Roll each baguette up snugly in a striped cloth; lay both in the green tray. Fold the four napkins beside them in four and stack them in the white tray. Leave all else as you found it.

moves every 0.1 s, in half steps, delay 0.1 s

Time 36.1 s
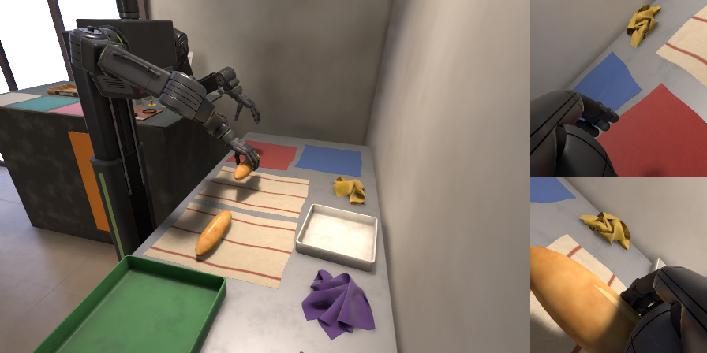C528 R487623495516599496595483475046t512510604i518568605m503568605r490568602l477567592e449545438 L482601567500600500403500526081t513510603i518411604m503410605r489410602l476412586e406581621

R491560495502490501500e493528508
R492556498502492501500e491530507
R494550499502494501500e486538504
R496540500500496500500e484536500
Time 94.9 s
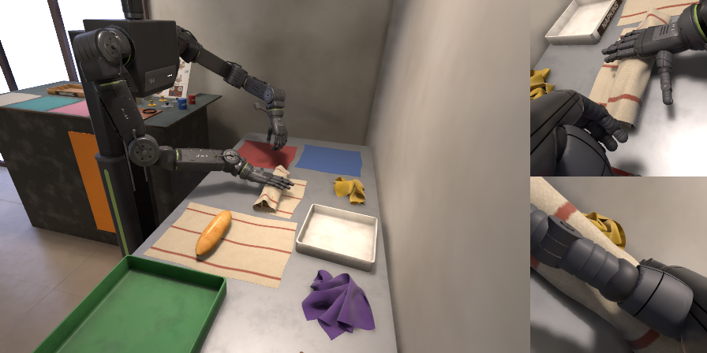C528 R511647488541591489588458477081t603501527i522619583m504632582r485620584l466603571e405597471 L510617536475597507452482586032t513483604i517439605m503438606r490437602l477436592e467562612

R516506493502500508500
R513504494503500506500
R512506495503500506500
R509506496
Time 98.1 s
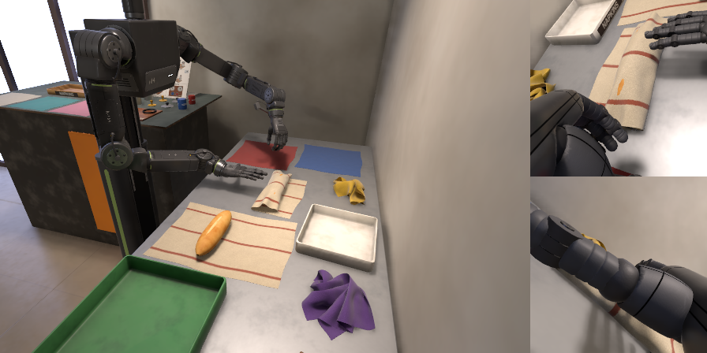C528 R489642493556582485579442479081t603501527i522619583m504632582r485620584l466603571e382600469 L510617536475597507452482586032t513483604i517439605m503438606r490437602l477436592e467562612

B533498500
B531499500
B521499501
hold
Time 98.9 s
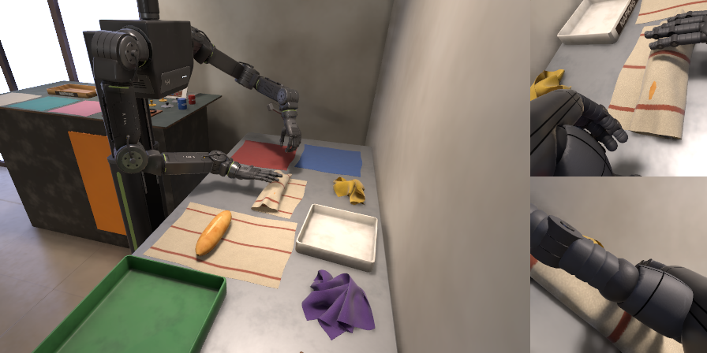C528 R502641489556582485579442479081t603501527i522619583m504632582r485620584l466603571e395600465 L523616532475597506452482586032t513483604i517439605m503438606r490437602l477436592e481562608

hold
hold
hold
R492502502
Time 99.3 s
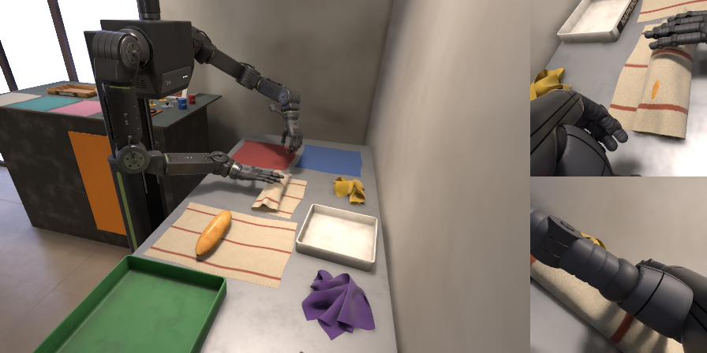C528 R504642489555582486579443479081t603501527i522619583m504632582r485620584l466603571e396600465 L525617531474596507452481586032t513483604i517439605m503438606r490437602l477436592e481562608

R494510503
R492518505
R490522506
R490522506
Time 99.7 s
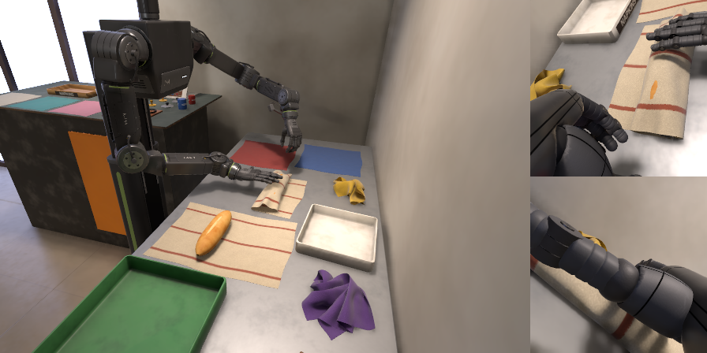C528 R503643489556582485579442479081t603501527i522619583m504632582r485620584l466603571e396600465 L524617531475597507452482586032t513483604i517439605m503438606r490437602l477436592e481562608

R491518504
R495512501
R497508501
hold
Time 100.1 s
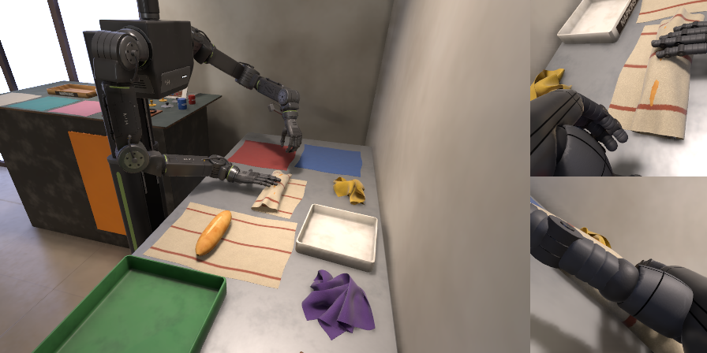C528 R502647490556582485579442479081t603501527i522619583m504632582r485620584l466603571e396600466 L524617531475597507452482586032t513483604i517439605m503438606r490437602l477436592e481562608

hold
hold
R504500498
R510500494
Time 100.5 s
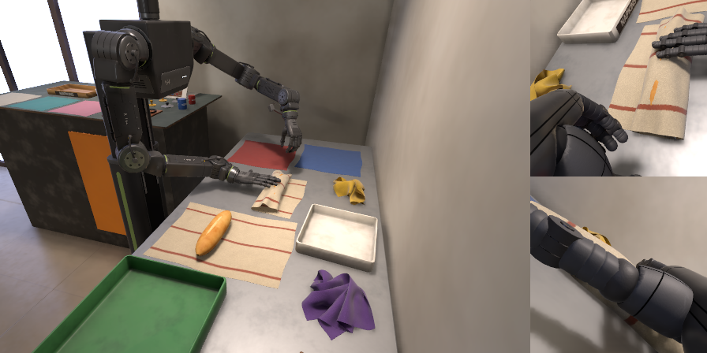C528 R502647490556582485579442479081t603501527i522620582m504632582r485621582l466603571e396600466 L524617531475597507452482586032t513483604i517439605m503438606r490437602l477436592e481562608

R516500493
R520500493501500503500
R520500493
R520500493501502505500
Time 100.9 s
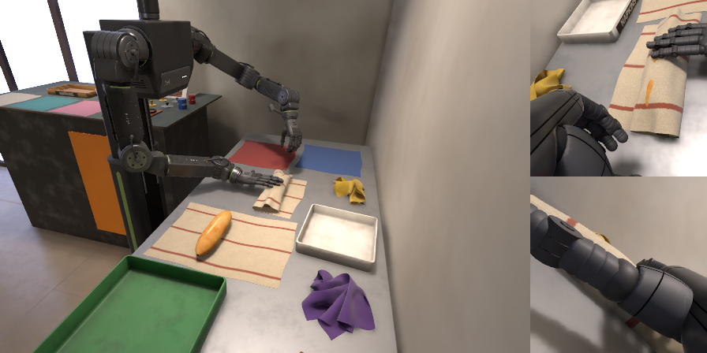C528 R504647489556582485579442479081t603501527i522620581m504632582r485621583l466604571e398600466 L524617531475597507452482586032t513483604i517439605m503438606r490437602l477436592e481562608

R520500493
R523498493501500505500
R523498493501500505500
R523498493501500505500
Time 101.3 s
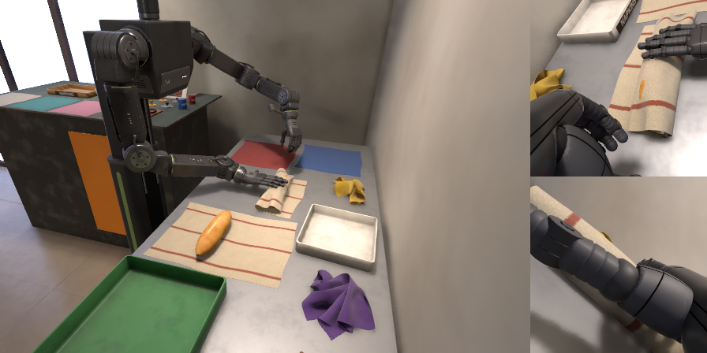C528 R508647488554583485580444478081t603501527i522620582m504632582r485621583l466604570e401600467 L524617531475597507452482586032t513483604i517439605m503438606r490437602l477436592e481562608

R520498493501500505500
R520498493501500505500
R523498493503500506500
R523500493503500506500
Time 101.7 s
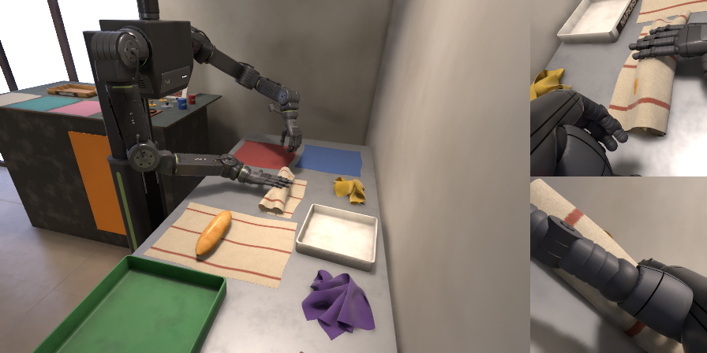C528 R512646487552584486582447478081t603501527i522620582m504632582r485620583l466604570e404599467 L524617531475597507452482586032t513483604i517439605m503438606r490437602l477436592e481562608

R523500493503500506500
R521500492503500506500
R518502492503500506500
R516502493501500505500
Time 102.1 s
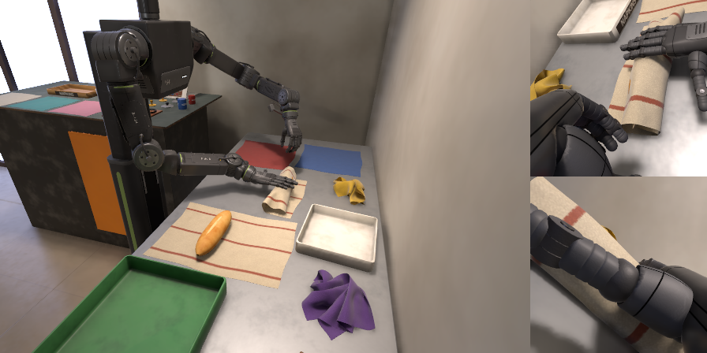C528 R516646486549586487583450478081t603501527i522620582m504632582r485621583l466604570e408599467 L524617531475597507452482586032t513483604i517439605m503438606r490437602l477436592e481562608

R510502494
hold
R501502498501500503500
hold
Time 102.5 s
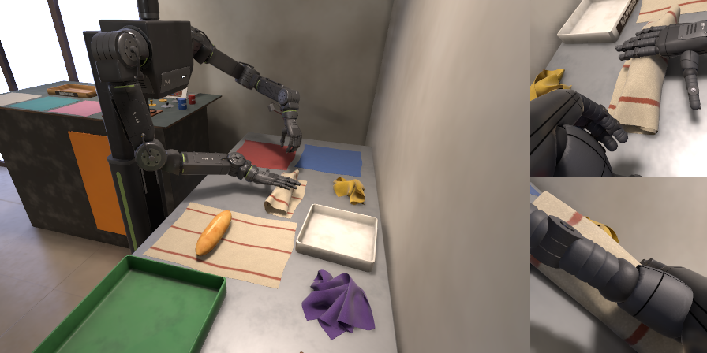C528 R517646486548587487584451478081t603501527i522620582m504632582r485621583l466604570e410599467 L524617531475597507452482586032t513483604i517439605m503438606r490437602l477436592e481562608

hold
hold
R505502496501500503500
R510502494502500504500
R516502493503500506500
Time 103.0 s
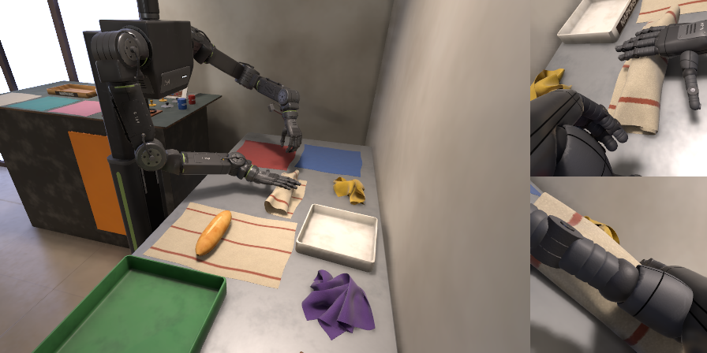C528 R518646486547587487584451478081t603501527i522620582m504632582r485621583l466604570e410599467 L524617531475597507452482586032t513483604i517439605m503438606r490437602l477436592e481562608

R520502493503500506500
R520502493502500508500
R521504492502500508500
R521504492504500509500
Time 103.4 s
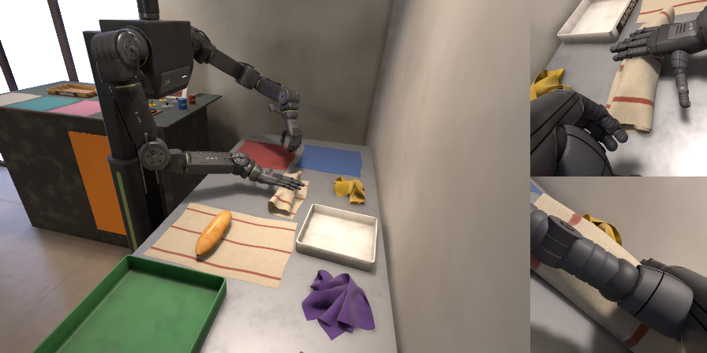C528 R521645485544589488586454477081t603501527i522620582m504632582r485621583l466604571e414598467 L524617531475597507452482586032t513483604i517439605m503438606r490437602l477436592e481562608

R521506492504500509500
R521508492503500511500
R521510492503500511500
R519510491503500511500
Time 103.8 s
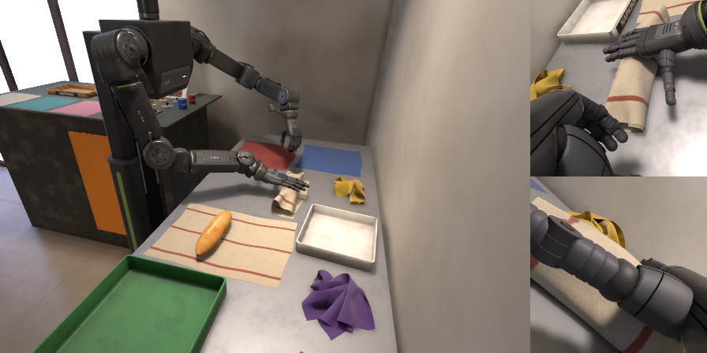C528 R524645484541591489588458477081t603501527i522620582m504632582r485621583l466604571e418597467 L524617531475597507452482586032t513483604i517439605m503438606r490437602l477436592e481562608

R518510492504500509500
R518512492504500509500
R516512493503502511500
R517512491503502511500
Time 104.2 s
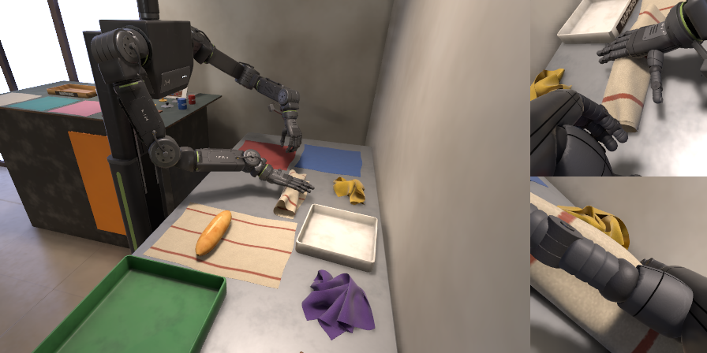C528 R528645483536593490590462476081t603501527i522620581m504632582r485621583l466604571e422595466 L524617531475597507452482586032t513483604i517439605m503438606r490437602l477436592e481562608

R517514491503500511500
R516514493504500509500
R513514494504500509500
hold
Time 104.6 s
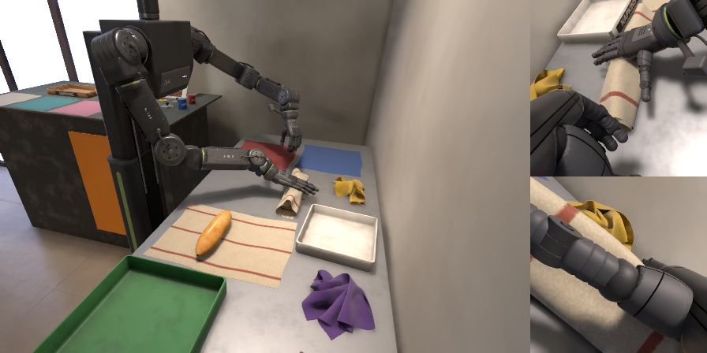C528 R531646482532594491591467476081t603501527i522620582m504632582r485621583l466604571e427594467 L524617531475597506452482586032t513483604i517439605m503438606r490437602l477436592e481562608

hold
hold
hold
hold
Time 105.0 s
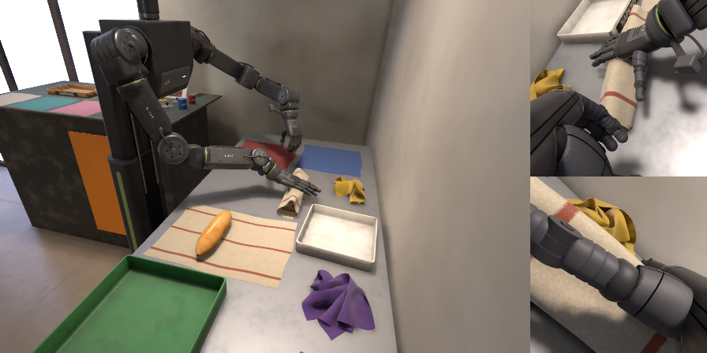C528 R533646482530595492592469476081t603501527i522620582m504632582r485620584l466604571e429593467 L524617531475597506452482586032t513483604i517439605m503438606r490437602l477436592e481562608

R498512496501500505500
R500510496502500508500
R503508495503500511500
R506506494503500511500
R506506494503500511500
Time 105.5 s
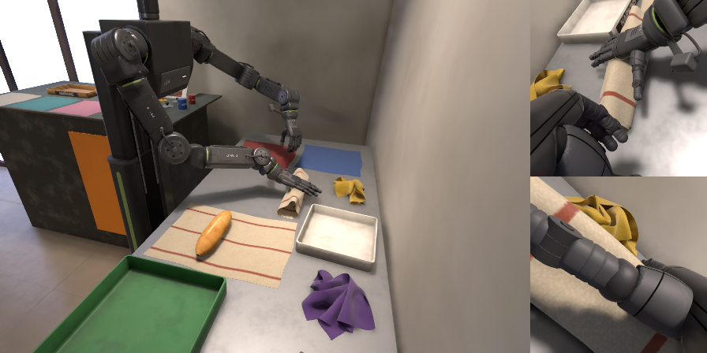C528 R533646482526596493593473475081t603501527i522619582m504632582r485620584l466604571e430592466 L524617531475597506452482586032t513483604i517439605m503438606r490437602l477436592e481562608

R505506496505500512500
R506502497505502512500
R506502497505500512500
R505502496503500511500
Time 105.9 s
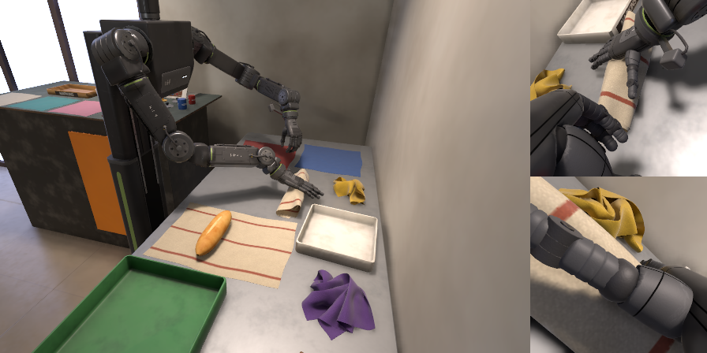C528 R535647481520598495595479475081t603501527i522619583m504632582r485620584l466603571e433591466 L524617531475597507452482586032t513483604i517439605m503438606r490437602l477436592e481562608

R505502496501500510500
R502502497
hold
hold
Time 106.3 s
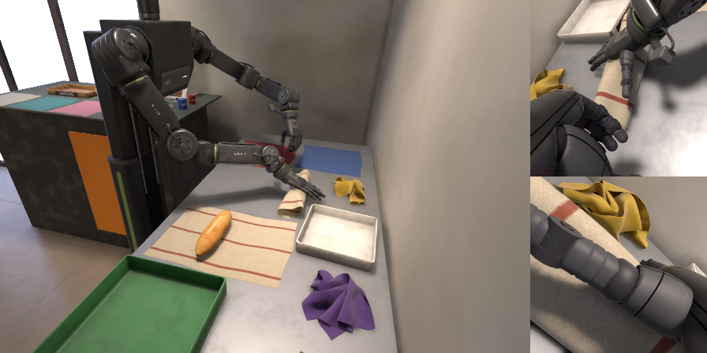C528 R536647481514599496596485475081t603501527i522619583m504632582r485620584l466603571e437589466 L524617531475597507452482586032t513483604i517439605m503438606r490437602l477436592e481562608

hold
R497498498
R499494497
R499488497
R499478497502500501500
R498462499502500504500e504496486
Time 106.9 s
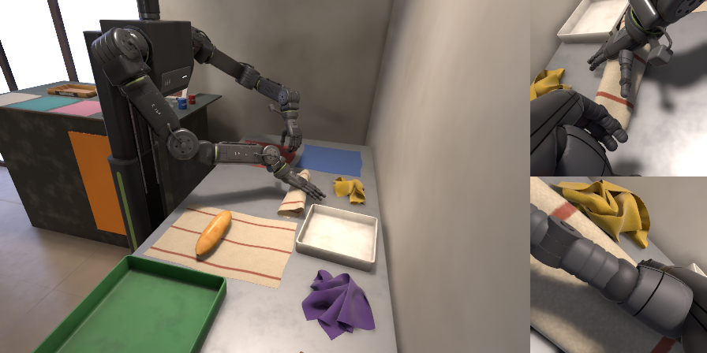C528 R536646481514599496596486475081t603501527i522619583m504632582r485620584l466603571e437589466 L524617531475597507452482586032t513483604i517439605m503438606r490437602l477436592e481562608

R497450498503500506500e506494482
R494434499505500512500e511492481
R491424499505500519500
R486414501506500525500
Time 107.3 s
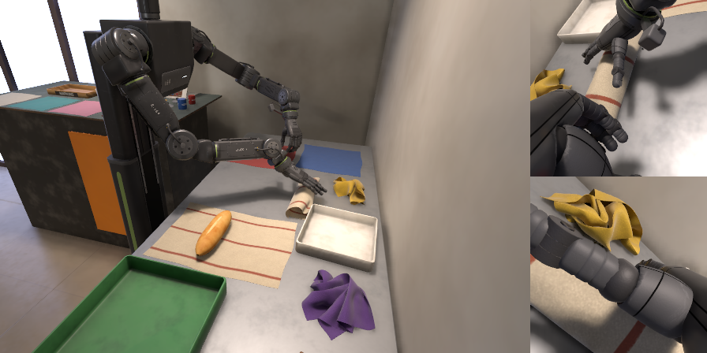C528 R536639481510599497596489474081t603501527i522619583m504632582r485620584l466603571e437588464 L524617531475597507452482586032t513483604i517439605m503438606r490437602l477436592e481562608

R485408503507500527500e532476482
R485414503507500527500e534472481
R486424501506498525500e535472484
R488442500505498519500e532470477
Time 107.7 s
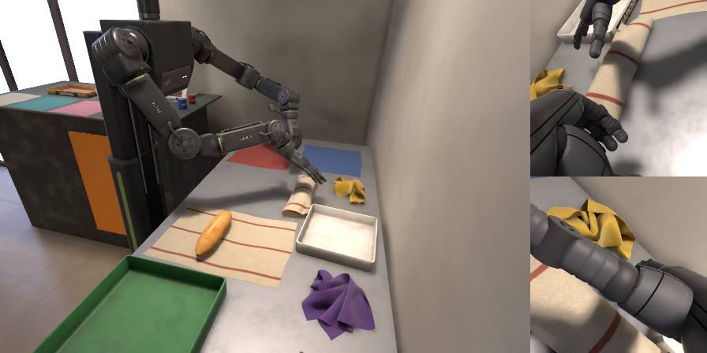C528 R533625481496600501596504474081t603501527i522619583m504632582r485620584l466603571e441585461 L524617531475597507452482586032t513483604i517439605m503438606r490437602l477436592e481562608

R491458499504500514500e530470469
Re523476472
R497488498
L498498499
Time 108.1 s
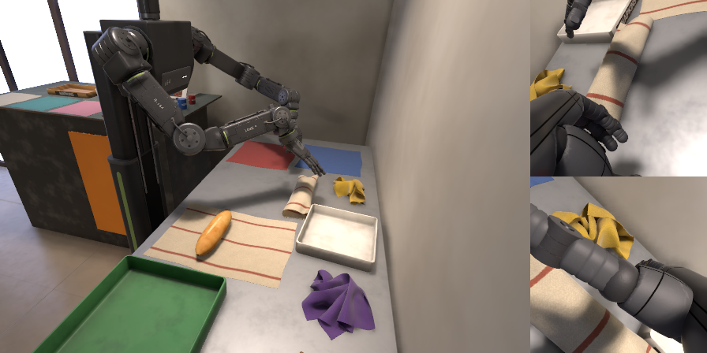C528 R532617482488599503596513474081t603501527i522619583m504632582r485620584l466603571e445581456 L524617531475597507452482586032t513483604i517439605m503438606r490437602l477436592e481562608

hold
hold
hold
Rt499498503i500499502m500499501
Rt492491526i499493508m500495506r501498502l500500501
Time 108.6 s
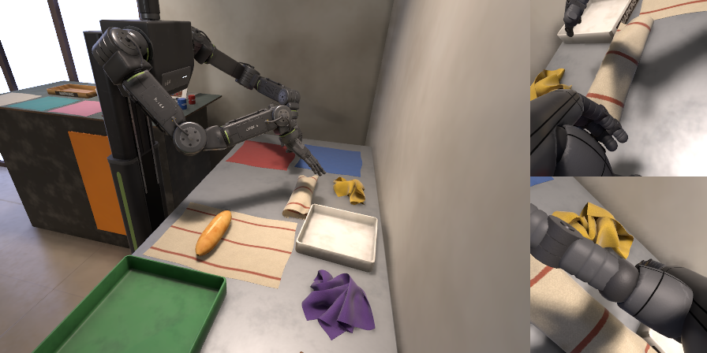C528 R531617482487599503596514474081t603501527i522619583m504632582r485620584l466603571e446581455 L524617531475597507452482586032t513483604i517439605m503438606r490437602l477436592e481562608

Rt474485549i497482515m500484515r502492507l502497504
Rt451486559i496476517m500473519r503484512l504495506
Rt430496548i497478512m500465515r503480513l507491510
Rt440504527r502481510l507490509
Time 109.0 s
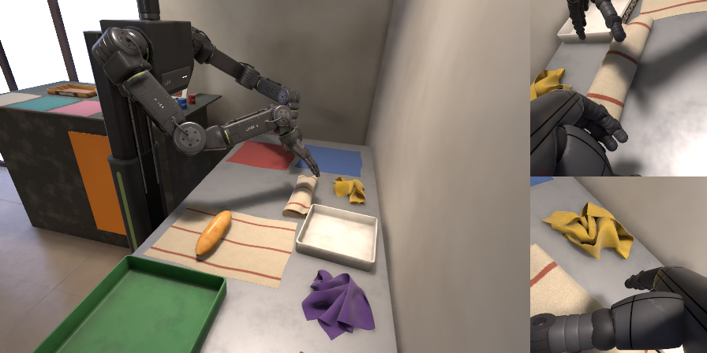C528 R532617482487599503596513474081t566484585i519598600m504609601r488608594l469600576e446581455 L524617531475597507452482586032t513483604i517439605m503438606r490437602l477436592e481562608

Rr501486506
Ri500499501
Rt492502501l502497502
R499502497i500499501m500498501r500498500l501497502
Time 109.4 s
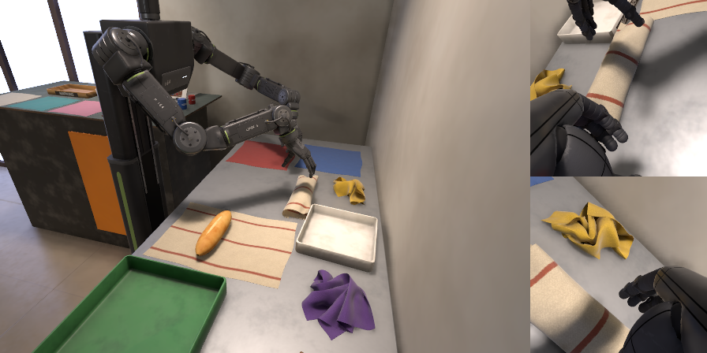C528 R532617482487599503596514474081t517490603i518590604m504590605r489591602l475591584e446581455 L524617531475597507452482586032t513483604i517439605m503438606r490437602l477436592e481562608

R502506497l501497502e506492497
R509516496501500503500m500499500r500499500e515484495
R517528494e523478493
R524540491502500504500e528472496
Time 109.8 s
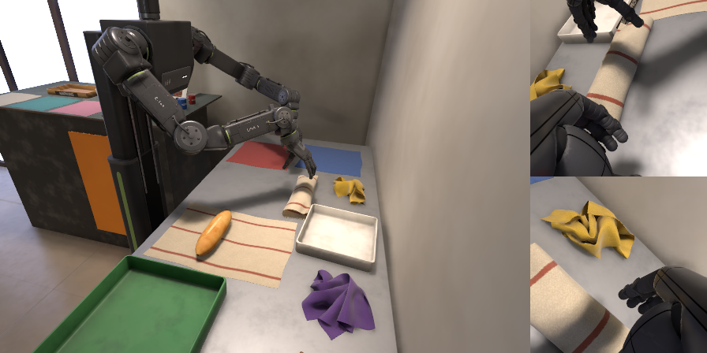C528 R533619481486599504596514474081t513490603i518589604m504589605r489589602l476587586e446580455 L524617531475597507452482586032t513483604i517439605m503438606r490437602l477436592e481562608

R528546488501500503500e528472503
R525546489501500503500
R521544492
R515538495502500501500
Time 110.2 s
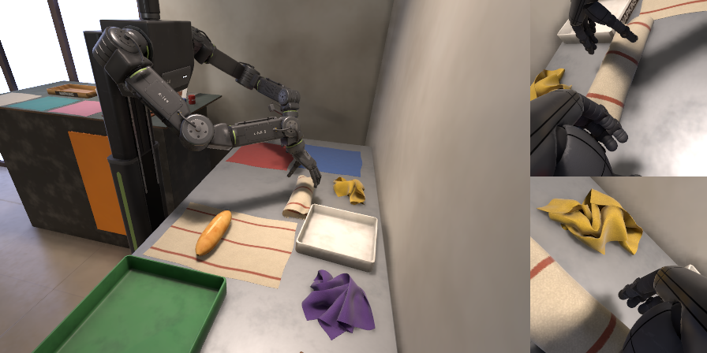C528 R537626480484599504595517475081t513490603i518589604m504589605r489589602l476587586e451576455 L524617531475597507452482586032t513483604i517439605m503438606r490437602l477436592e481562608

R506536497
R501532498
R498530499
R497530498
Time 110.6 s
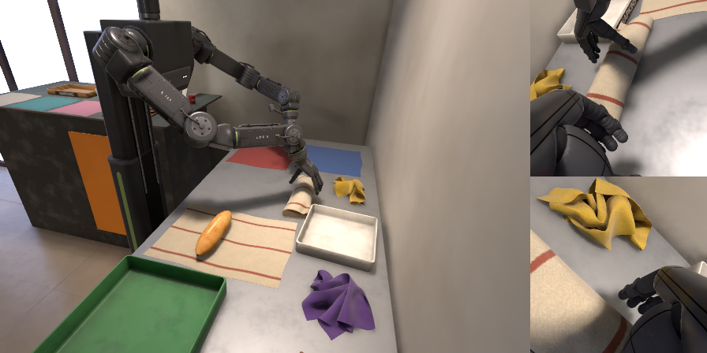C528 R539633479483598505595518475081t513490603i518589604m504589605r489589602l476587586e453574458 L524617531475597507452482586032t513483604i517439605m503438606r490437602l477436592e481562608

R498528499
R498524499
R498516499
R498510499
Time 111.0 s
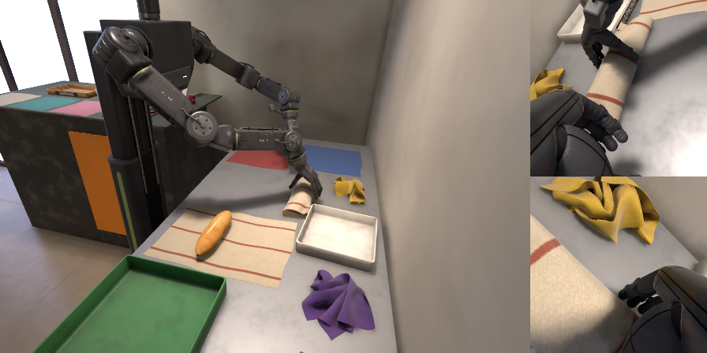C528 R539637479483598505595517475081t513490603i518589604m504589605r489589602l476587586e453575460 L524617531475597507452482586032t513483604i517439605m503438606r490437602l477436592e481562608

R497504498
hold
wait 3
Rt500504501i500494501m500495500r500495500l500497501
hold
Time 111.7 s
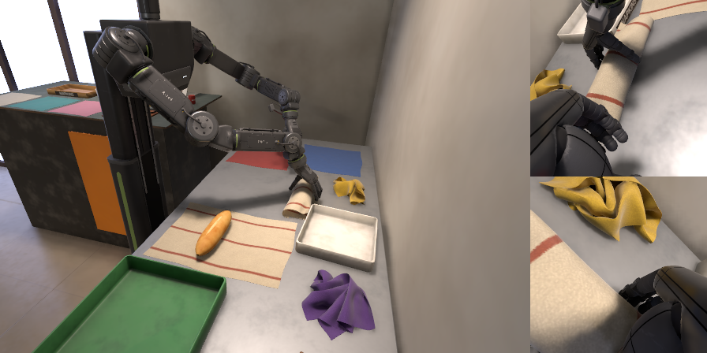C528 R539638479483598505595517475081t513490603i518589604m504589605r489589602l476587586e453575461 L524617531475597507452482586032t513483604i517439605m503438606r490437602l477436592e481562608

Rt500507501i500494500m500495500r500495500
Rt500506500i500496500m500495500r500495500l500498501
Rt499505500i500495500m500495500r500494500l500494503
Rt499504500i500495500m500495500r500495500l501489504
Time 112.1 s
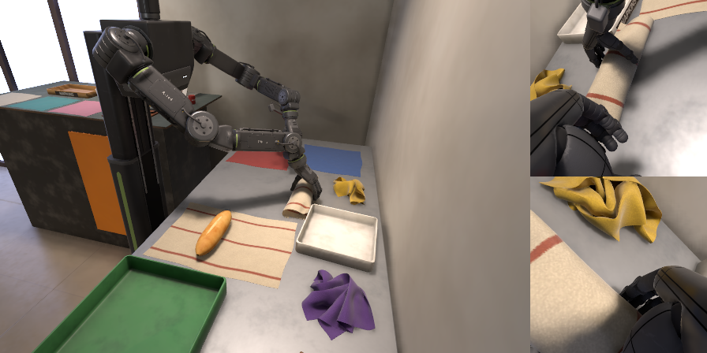C528 R539638479483598505595517475071t513497605i518580605m504582605r489582602l476584587e453575461 L524617531475597507452482586032t513483604i517439605m503438606r490437602l477436592e481562608

Rt500505500i500495500m500495500r500494500l501486503
Rt500505500i500495500m500495500r500495500
Rt500504500i500495500m500495500r500495500l500493500
Rt500505500i500495500m500495500r500495500l500494500
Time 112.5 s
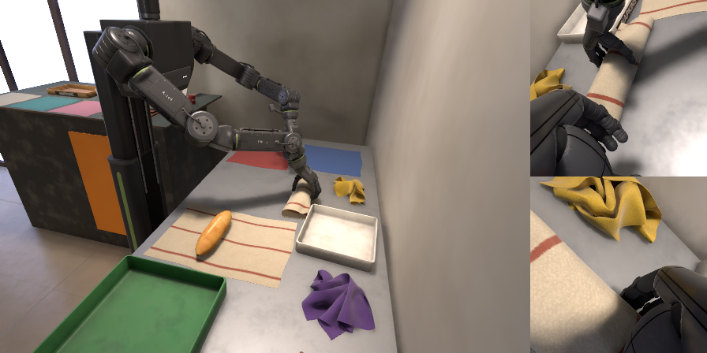C528 R539638479483598505595517475060t513503605i518574605m504576605r490575602l477569591e453575461 L524617531475597507452482586032t513483604i517439605m503438606r490437602l477436592e481562608

Ri500495500m500495500r500495500l500494500
Rt500502500i500495500m500495500r500495500l500494500
Rt499501500i500495500m500495500r500495500l500493500
Ri500495500m500495500r500495500
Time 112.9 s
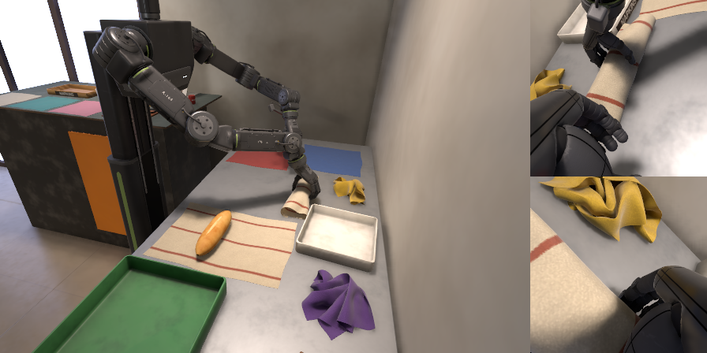C528 R539639479483598505595517475057t514501604i517571605m504570605r490569602l477565591e453575461 L524617531475597507452482586032t513483604i517439605m503438606r490437602l477436592e481562608

Rt499503500i500495500m500495500r500495500l501494500
Rt498503500i500495500m500495500r500495500l501494500
Ri500495500m500495500r500495500l501494500
Rt497503501m500494500r500495500
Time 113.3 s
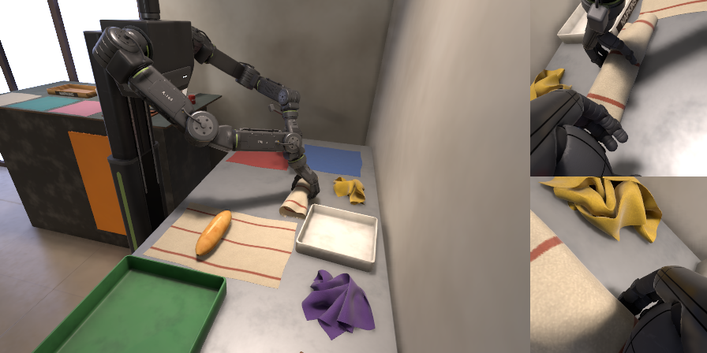C528 R539639479483598505595517475057t515498604i517568605m504567606r489564602l476560592e453575461 L524617531475597507452482586032t513483604i517439605m503438606r490437602l477436592e481562608

Ri500495500r500495500l501500500
Rt497503501i500495500m500494500r500494500
Rt498503501i500494500m500494500r500494500
Rt499503501i500494500m500493499r500493499
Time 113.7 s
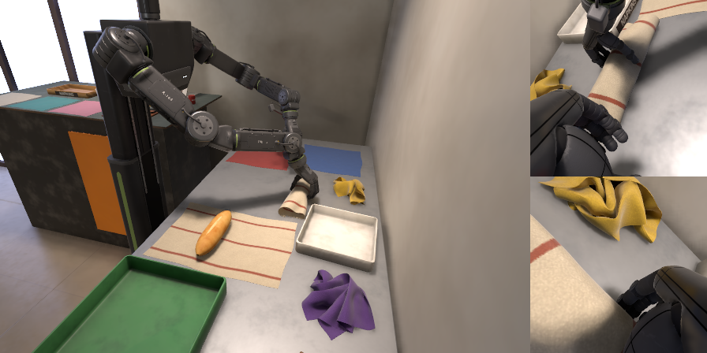C528 R539639479483598505595517475057t514494604i517564606m504563606r489561603l477559592e453575461 L524617531475597507452482586032t513483604i517439605m503438606r490437602l477436592e481562608

Rt499504501i500493500m500492499r501493499
Rt499504501i500492499m500493499r501493499
Ri500492499m500493499r500493499
Ri500492499m500492499r500493499
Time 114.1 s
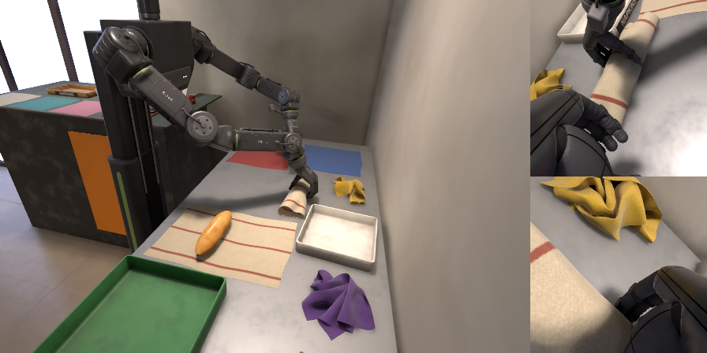C528 R539639479483599505595517475057t514489603i517559606m503558606r489556603l477559592e453575461 L524617531475597507452482586032t513483604i517439605m503438606r490437602l477436592e481562608

Ri500493499m500493499r500493499
Ri500492499m500492499r501493499
Rt498513503i500495498m500496498
Rt498520504i500492497m500495497r501496498
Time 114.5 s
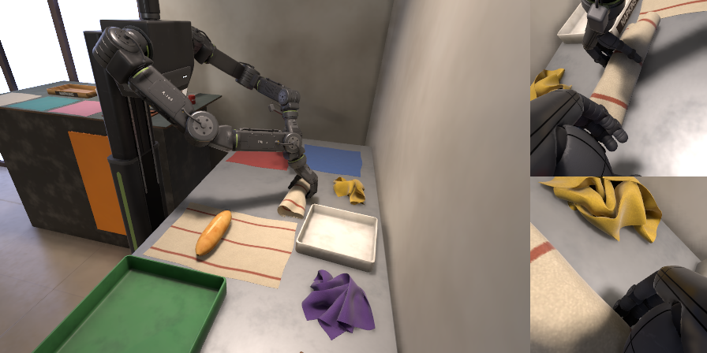C528 R539639479483599505595517475057t515486602i517555606m503554607r489553603l477559592e453575461 L524617531475597507452482586032t513483604i517439605m503438606r490437602l477436592e481562608

Rt498527504i500489496m501493496r501495498l500499500
Rt498528504i500488497
Rt497513503i500496499m500496498r500497499l500495500
Rt497519504i499492498m500494498r500496498l500491500
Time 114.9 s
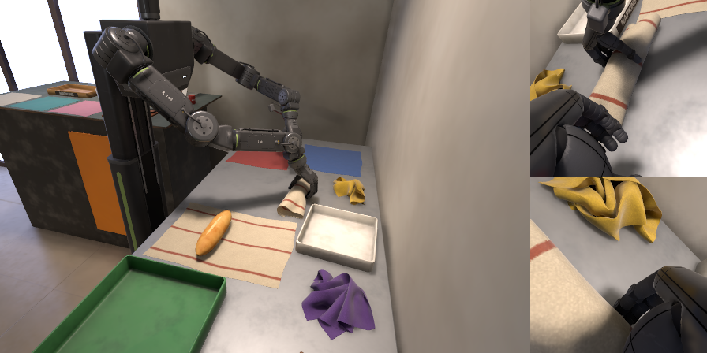C528 R539639479483599505595517475056t516487602i518557606m504556606r489553603l477559592e453575461 L524617531475597507452482586032t513483604i517439605m503438606r490437602l477436592e481562608

Rt498526504i499489497m500492497r500495498
hold
Rr501496499
hold
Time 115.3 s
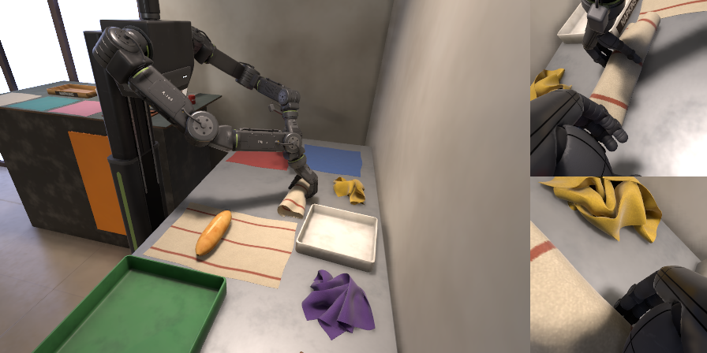C528 R539639479483599505595517475055t515489603i517557606m503556606r489554603l477550592e453575461 L524617531475597507452482586032t513483604i517439605m503438606r490437602l477436592e481562608

hold
hold
hold
hold
hold
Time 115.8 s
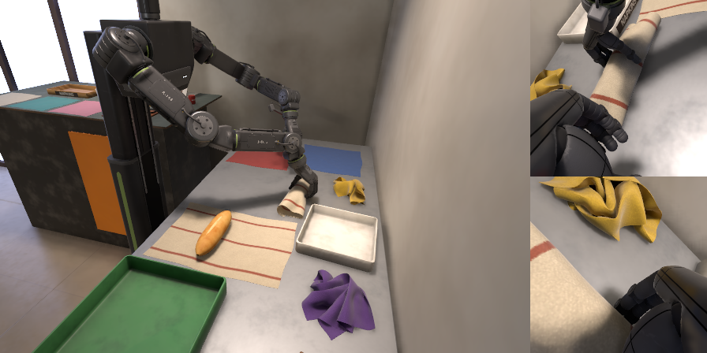C528 R539639479483599505595517475055t516489603i517558606m503556606r490554603l477550592e453575461 L524617531475597507452482586032t513483604i517439605m503438606r490437602l477436592e481562608

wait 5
R496496500
hold
hold
hold
hold
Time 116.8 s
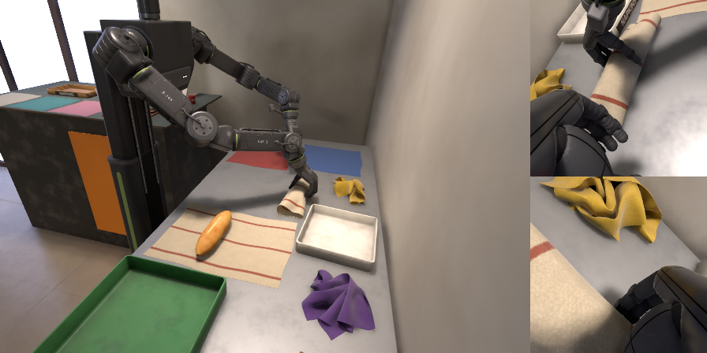C528 R539638479483599505595517475055t516489603i517558606m503556606r490554603l477550592e453575461 L524617531475597507452482586032t513483604i517439605m503438606r490437602l477436592e481562608

R497494498
R497492498
R494486499
R493480500
R490474501
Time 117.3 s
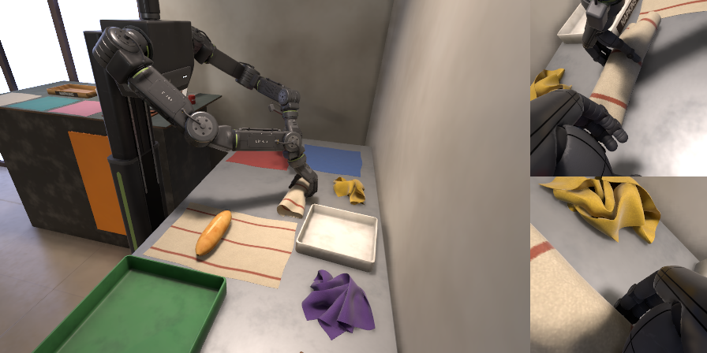C528 R539637479483598505595517475055t516489603i517558606m503556606r490553603l477550592e453575460 L524617531475597507452482586032t513483604i517439605m503438606r490437602l477436592e481562608

R490468501r500496498
R488466500
R487464502
R484462504r500497499
